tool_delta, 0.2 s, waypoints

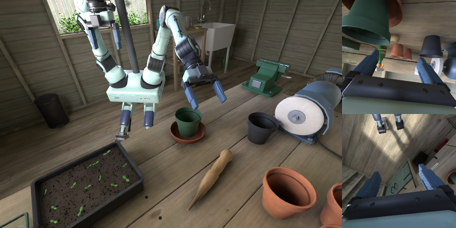R -273 158 729, 0 100 0, 99 0 -13, 94. L 116 288 470, 30 55 -78, 93 0 36, 94. Camera 411, -2 58 82, 100 4 0

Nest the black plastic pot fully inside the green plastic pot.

R500500500 L481555540490495493500
